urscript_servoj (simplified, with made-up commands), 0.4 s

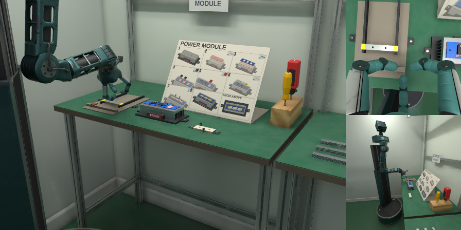R joints -39 -19 115 48 -61 93, 267 258 876, 29 34 -90, 32 -92 -24, 27, tips 0 -22 136, 19 11 136, -19 11 136. Torso joints 774. Base. Camera 159 -1182 1303, 22 91 -34, 97 -24 -1
servoj([-0.6754, -0.3360, 2.0032, 0.8427, -1.0585, 1.6202])
rq_move(208)
set_thumb([0.000, -0.022, 0.136])
set_index([0.019, 0.011, 0.136])
set_middle([-0.019, 0.011, 0.136])
set_torso([0.774])
set_base([0.000, 0.000, 0.0000])

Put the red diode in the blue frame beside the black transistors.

servoj([-1.1416, -0.2051, 1.9671, 0.4519, -1.0481, 2.2704])
set_base([0.000, 0.000, 0.0003])
